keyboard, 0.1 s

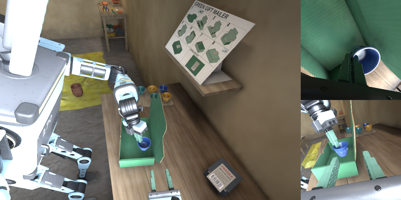R 76 615 219, -11 14 98, 99 0 11, 50. L -14 655 395, 24 95 -19, 77 -30 -57, 3. Base. Camera 1553, 4 69 72, 100 -6 0

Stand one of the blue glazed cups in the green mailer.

L> d1 f3 s2 x3
